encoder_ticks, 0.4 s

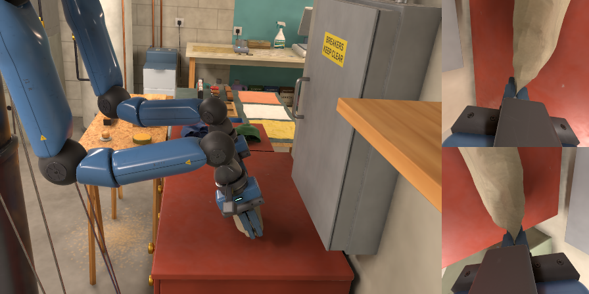R joints 1 5 99 1 -79 -91, 566 -223 994, 44 0 -90, 90 1 44, 7. L joints -27 13 90 -12 -79 -63, 565 21 995, 44 0 -90, -90 0 -44, 7. Torso joints 844. Base. Camera 417 -979 1530, 7 91 -40, 100 -5 6
2061,2109,3178,2055,1154,1007,7,1743,2190,3074,1915,1148,1327,7,844,0,0,2048

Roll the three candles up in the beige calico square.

2066,2052,3192,2064,1342,999,7,1720,2142,3083,1825,1301,1383,4,844,0,0,2048
